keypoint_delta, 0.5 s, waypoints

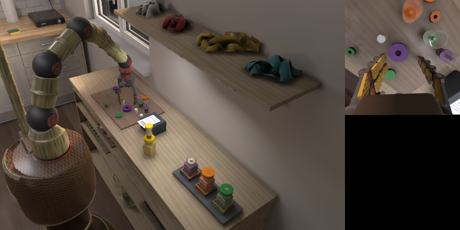R -259 1028 1509, 0 100 -1, 99 0 -14, 76. Base. Camera 1112, 1 60 80, 100 -2 0

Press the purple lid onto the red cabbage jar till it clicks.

R492516510500501502500501502 B500500500
